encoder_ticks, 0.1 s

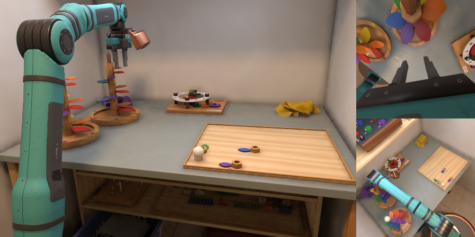R joints -3 15 70 0 94 118, 804 39 283, 0 0 -100, 90 -43 0, 42. Base. Camera -456 -512 456, 93 22 -31, 21 -98 -4
2014,2219,2850,2049,3120,3396,42,0,0,2048

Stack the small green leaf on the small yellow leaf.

2069,2159,2957,2047,3073,3227,42,0,0,2048
